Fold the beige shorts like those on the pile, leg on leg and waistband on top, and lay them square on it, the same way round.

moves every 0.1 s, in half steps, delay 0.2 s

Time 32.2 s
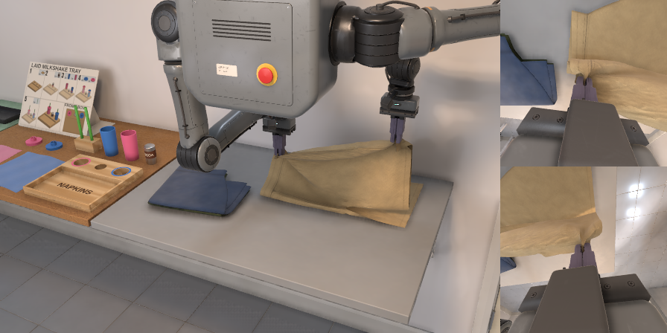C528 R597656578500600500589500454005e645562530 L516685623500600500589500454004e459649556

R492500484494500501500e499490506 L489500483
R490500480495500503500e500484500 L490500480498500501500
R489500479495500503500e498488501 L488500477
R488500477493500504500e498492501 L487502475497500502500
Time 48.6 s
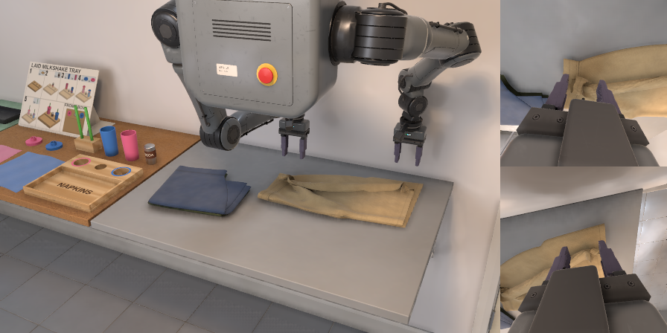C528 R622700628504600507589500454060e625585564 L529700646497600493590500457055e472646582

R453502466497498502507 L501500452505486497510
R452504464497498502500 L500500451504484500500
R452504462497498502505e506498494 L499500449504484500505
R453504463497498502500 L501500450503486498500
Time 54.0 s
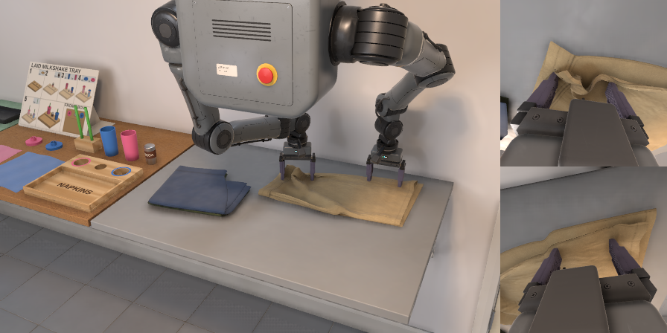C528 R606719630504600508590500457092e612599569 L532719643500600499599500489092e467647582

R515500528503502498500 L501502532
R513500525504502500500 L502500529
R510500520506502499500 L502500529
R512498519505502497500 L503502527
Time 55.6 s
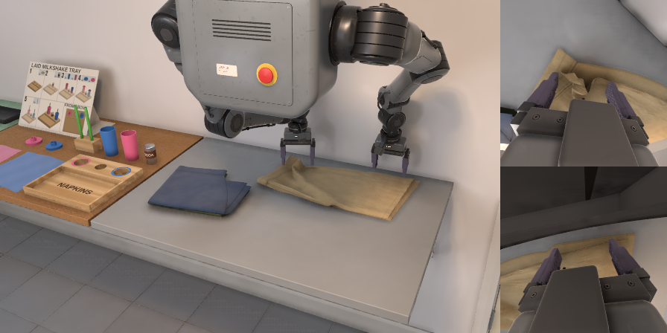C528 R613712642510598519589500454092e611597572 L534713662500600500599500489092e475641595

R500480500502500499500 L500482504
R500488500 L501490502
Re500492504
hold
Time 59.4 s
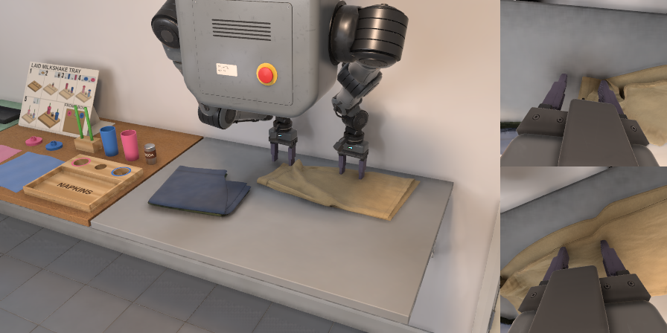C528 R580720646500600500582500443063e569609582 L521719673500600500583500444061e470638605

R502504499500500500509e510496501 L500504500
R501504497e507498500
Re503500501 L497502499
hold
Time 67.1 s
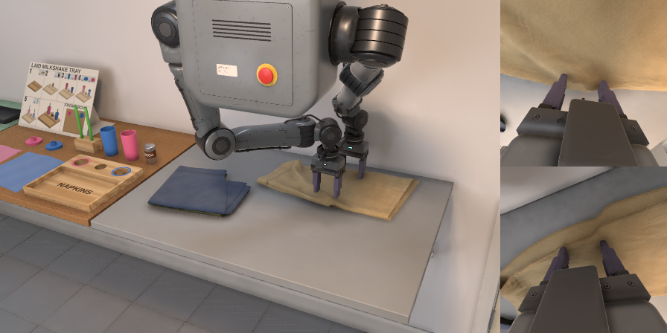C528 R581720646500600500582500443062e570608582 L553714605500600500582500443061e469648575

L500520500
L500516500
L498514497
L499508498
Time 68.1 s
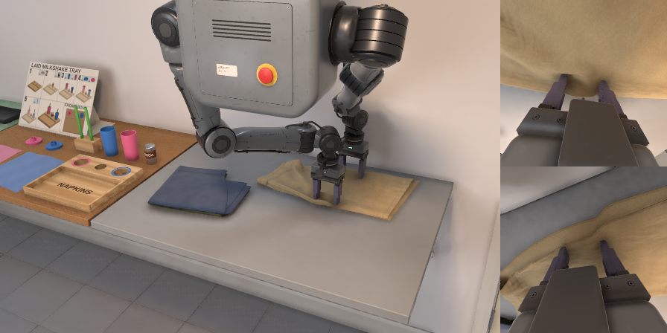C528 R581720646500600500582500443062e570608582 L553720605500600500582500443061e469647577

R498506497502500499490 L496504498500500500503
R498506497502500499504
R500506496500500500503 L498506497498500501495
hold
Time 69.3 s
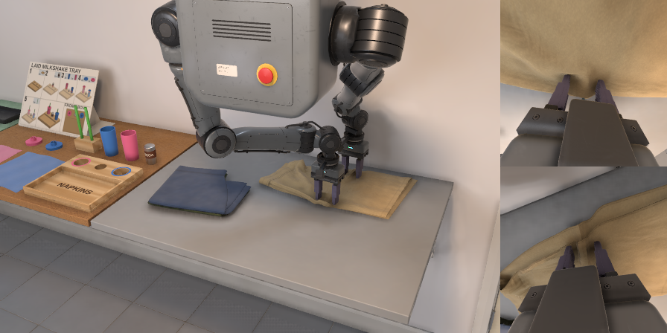C528 R581720646500600500583500444040e571608582 L553720605500600500582500443049e470647577

hold
hold
R500506496500500500497 L498504497500500500492
hold
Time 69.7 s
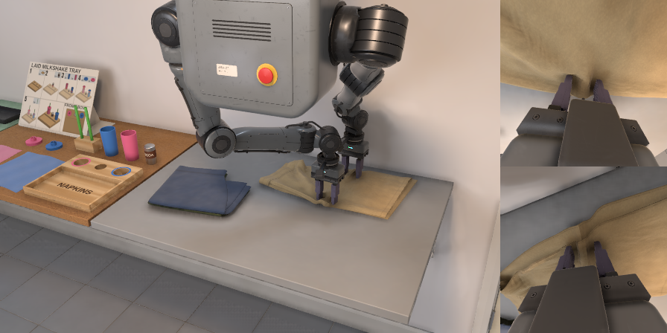C528 R581720646500600500583500444040e571608582 L553720605500600500582500443042e469647577

L496506498498500501503
hold
hold
hold
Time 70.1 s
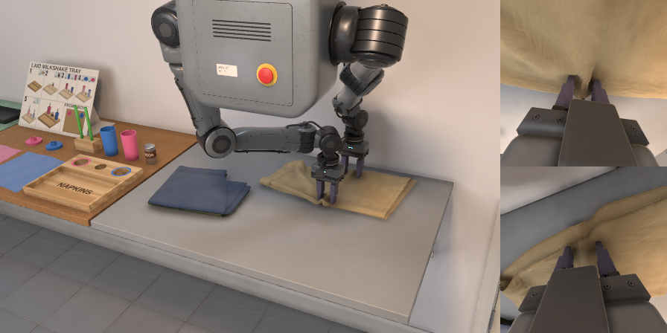C528 R581720646500600500583500444038e571608582 L553720605500600500582500443036e470647577

R498506497500500500490 L498504497500500500490
R498506497500500500490 L498504497500500500490
R497506495500500500504 L496504498500500500490
Le501498506
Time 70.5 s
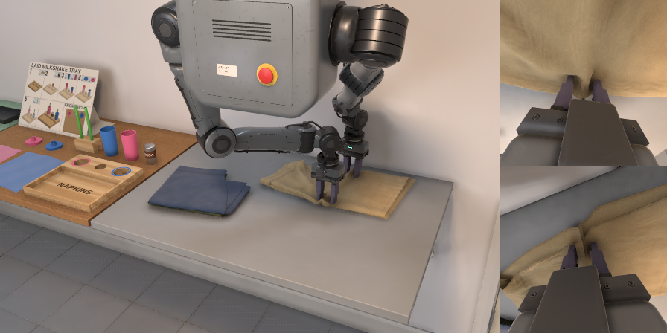C528 R581720646500600500582500443028e570608582 L553720605500600500583500444038e469647577

hold
hold
L498506497498500501503
R497506495500500500490 L498506497498500501496
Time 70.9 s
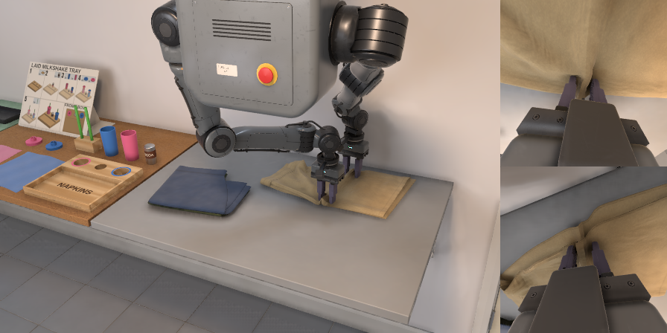C528 R581720646500600500582500443032e570608582 L553720605500600500583500444028e469647578

R499506494500500500490
R499506494498500501490
hold
R496506498500500500503
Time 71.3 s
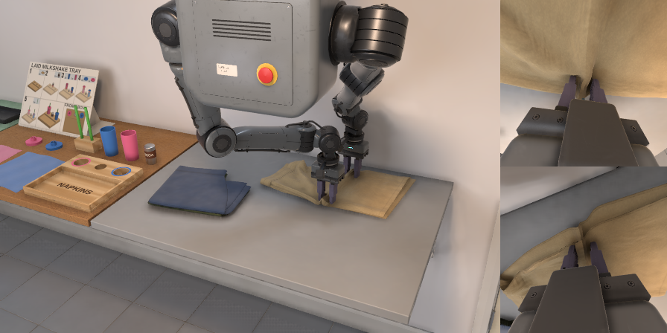C528 R581720646500600500582500443023e570608582 L553720605500600500583500444025e470647578

hold
R497506495
R497506495501500502496 L496504498500500500492
hold
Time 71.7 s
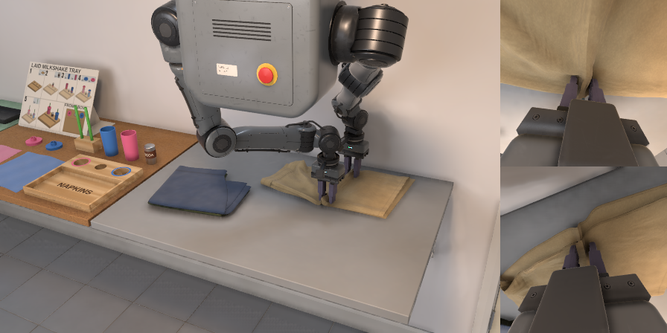C528 R581720646501600500582499443023e570608582 L553720605500600500583500444025e470647578

hold
hold
hold
hold
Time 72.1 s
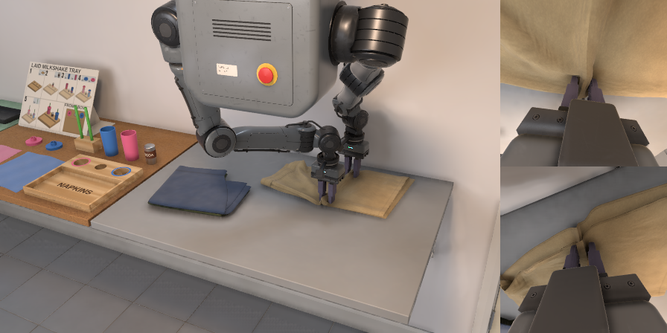C528 R581720646500600500582500443020e570608582 L553720605500600500583500444018e469647578

hold
hold
R499500498 L499500498
L499500498500500500503
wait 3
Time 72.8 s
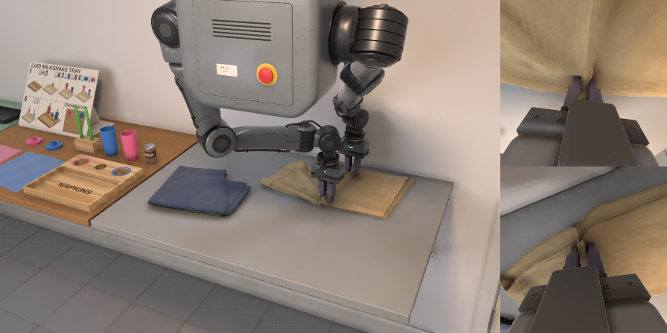C528 R581720646500600500582500443019e571608583 L553720605500600500583500444017e469647578

L499502498500500500497
hold
R499504498 L499502498498500501490
R498506497 L497506499
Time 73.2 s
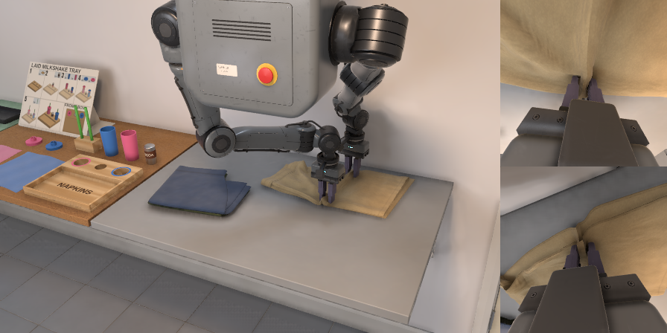C528 R581720646500600500582500443019e571608583 L553720605501600501583500444020e469647578

R498506497 L497508499498502501508
hold
L498506497
R498506497500500500490 L498506497500500500494
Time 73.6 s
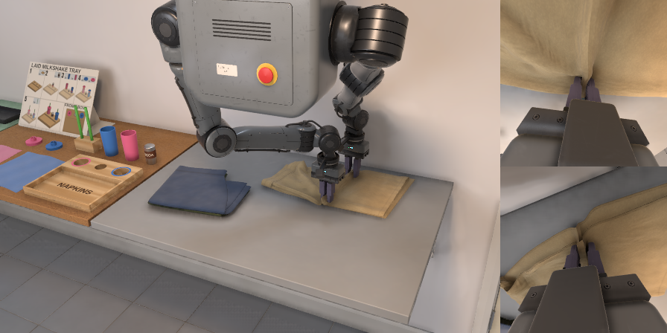C528 R581720646500600500582500443019e570608582 L553720605500600500582500443012e470647578

R498506497500500500490 L498506497500500500494
R498506497500500500490 L496506498501500502490
L496506498501500502490
R498506497500500500491 L496506498498500501493
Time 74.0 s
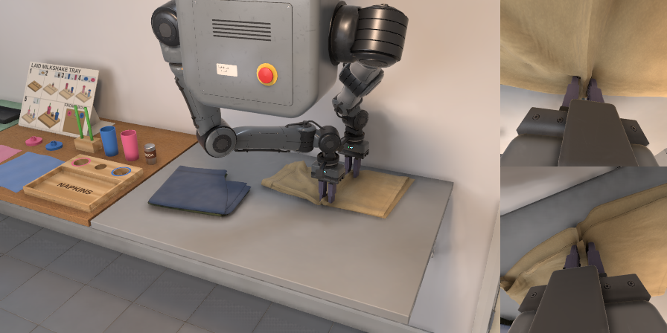C528 R581720646500600500582500443019e570608582 L553720605500600500582500443020e470647578

R497508495500500500494 L496506498498500501495
R497508495500500500494 L496506498500500500494
R495508496501500502494 L496506498500500500494
hold
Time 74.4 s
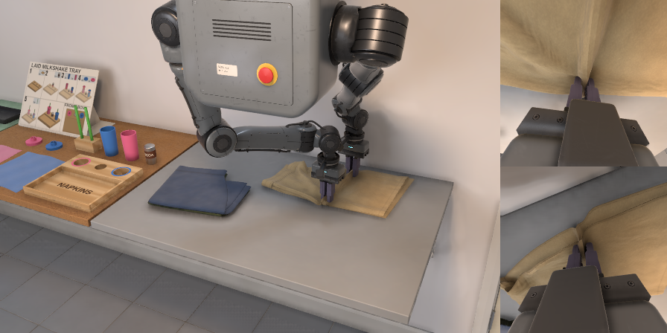C528 R581720646501600500582499443013e570608582 L553720605500600500582500443011e470647578

R497510495501498502494
R497510495500498500495
R495512496500500500495
hold
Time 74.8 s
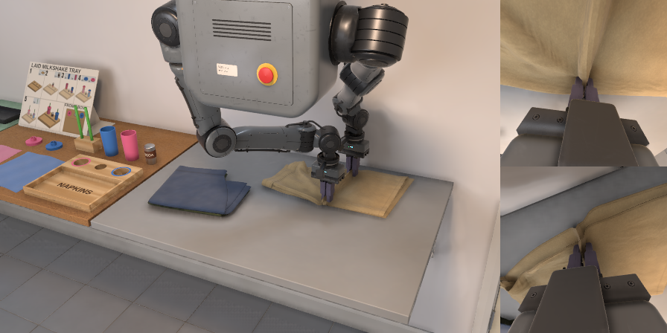C528 R581719646501600500583499444010e570608583 L553720605500600500583500444008e470647578

hold
hold
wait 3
R497504495 L496498498
R495496496e511494503 L496490498
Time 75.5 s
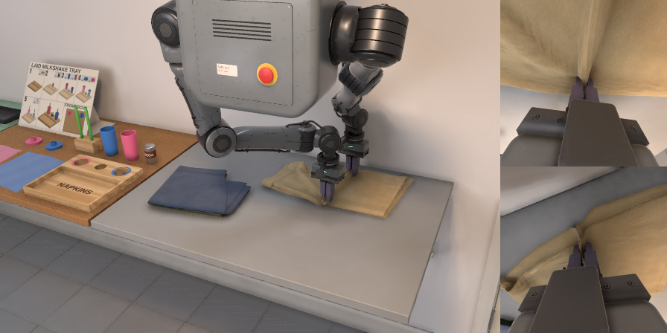C528 R581719646501600500582499443010e570608582 L553720605500600500583500444008e470647578

R495490496501500502500e511494503 L498482497
R497484495e520488502 L496476498
R501474494e544480503 L499472498
R502466499e562474501 L502470499
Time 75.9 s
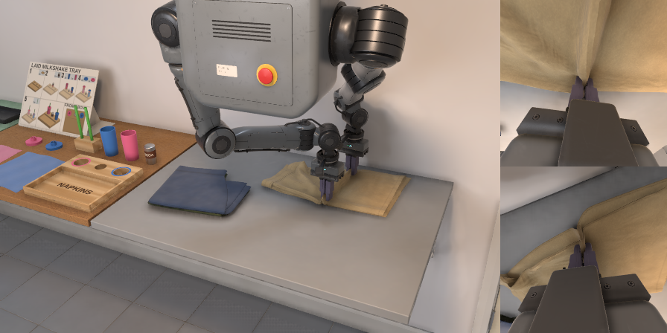C528 R580717645500600500582500443008e573606583 L552716605500600500582500443007e469647576

R500462500e563474498 L501468497
R498462497e557476497 L499466498
R498462497 L499464498
R499462498 L499462498
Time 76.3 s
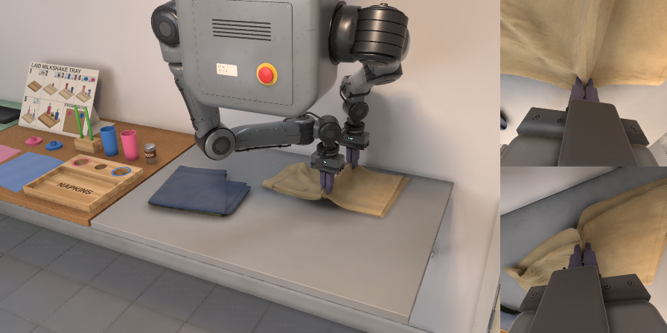C528 R580709645500600500583500443008e587600583 L552709604500600500582500443007e469647573

R498462497 L498460497
R497460495 L498460497
R499460494 L500460496
R500460496 L500462496
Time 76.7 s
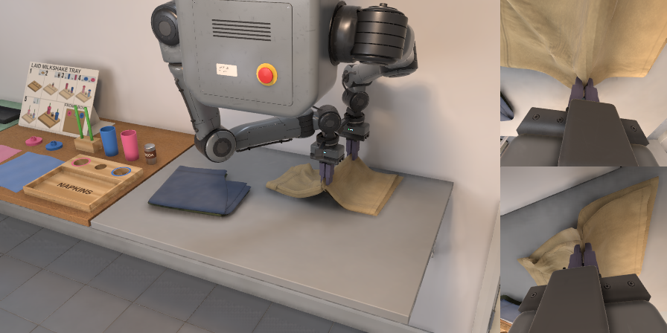C528 R580702645500600501583500444008e593597582 L552701604500600500582500443007e469648571

R499462494 L497462495
R497462495 L497462495
R497464495 L497462495
R497466495e516476499 L497464495
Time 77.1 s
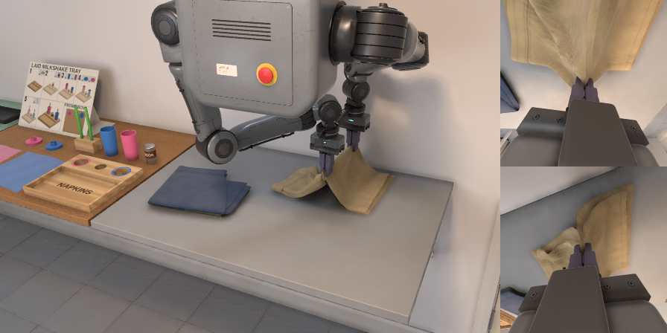C528 R579693643500600500582500443008e600592581 L552693603500600500582500443007e471648567

R497466495 L497468495
R498468497 L497470495
R498472497 L499472494
R499476494e510480501 L500476496e500500500
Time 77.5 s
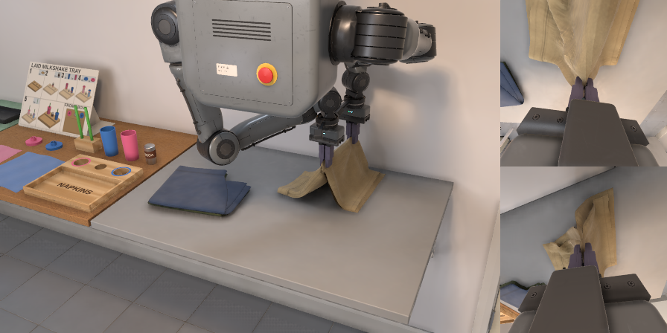C528 R579685642500600500582500443008e604588580 L551685602500600500583500444007e472647564

R500480496 L498480497e499502506
R499482498 L496482498e498500504
R498490497
hold
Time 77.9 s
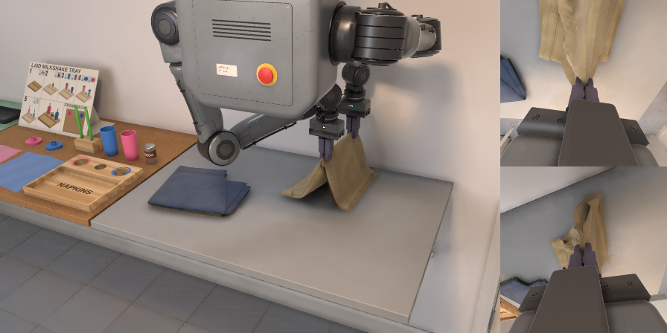C528 R578680641500600500582500443008e607583580 L550679601500600500582500443007e472647564

L500500500
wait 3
R501500502 L501500502
R501498502
L503498501
hold
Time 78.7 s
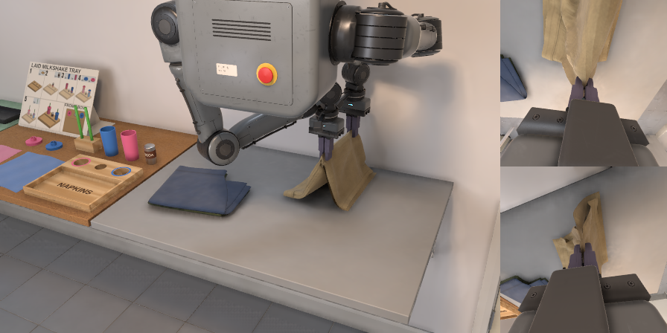C528 R578679641500600500582500443008e607583580 L550679601500600500582500443007e472647564

R501500502 L500500500
hold
R500496500 L500496500
R500486500e498486501 L500486500e500488500
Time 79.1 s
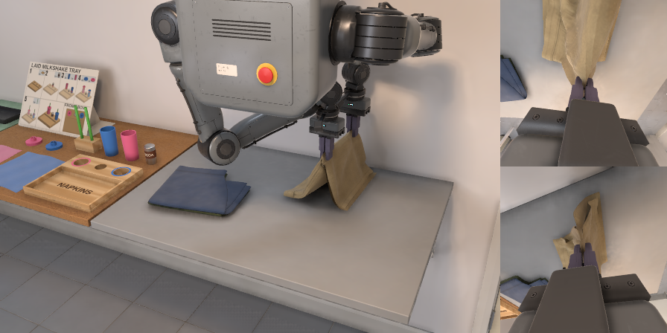C528 R578679641500600500582500443008e607583580 L551679601500600500582500443007e472647564

R500470500e498470501 L500472500e498470501
R501458502e498458501 L500458500e500458500
R501450502e500454500 L500450500e503456501
R500448500e503452501 L500448500e504458500
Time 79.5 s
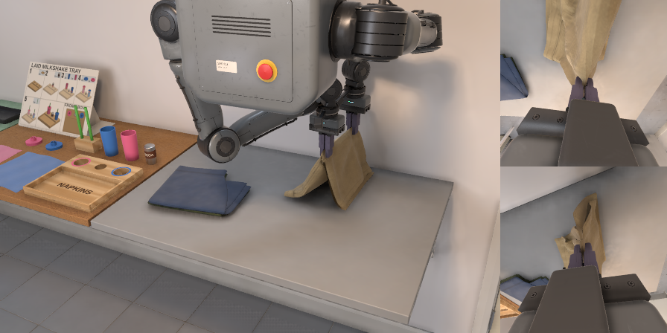C528 R578674641500600500582500443008e607577580 L551674601500600500583500443007e472641564

R500454500e500456500 L501454502e503460501
R502462499e498460501 L500462500e500460500
R500460500e498460501 L500460500e500460500
R500460500e498460501 L500460500e500460500
